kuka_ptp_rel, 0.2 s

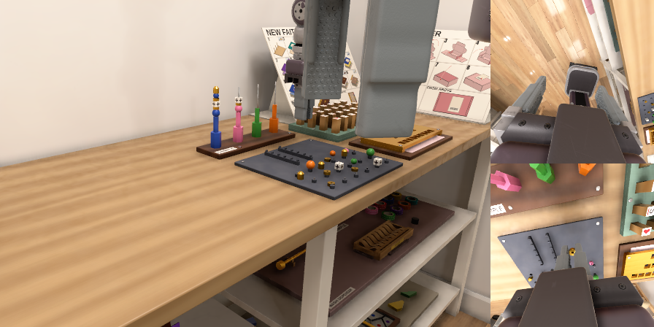R joints 53 57 12 100 -1 11 1, 289 -495 82, 0 0 -100, -80 -61 0, 12. L joints 1 23 30 88 0 39 -1, 470 198 254, 0 0 -100, 0 -100 0, 94. Torso joints 838. Base. Camera 576 457 303, -15 -93 -33, -99 15 3

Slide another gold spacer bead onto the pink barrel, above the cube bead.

R: PTP_REL {A1 -3.52, A2 -0.92, A3 -2.55, A4 -2.96, A5 0.22, A6 6.42, A7 3.30}
R: GRIP(9.5)
L: PTP_REL {A1 0.00, A2 -0.13, A3 0.04, A4 0.13, A5 0.00, A6 -0.07, A7 0.00}
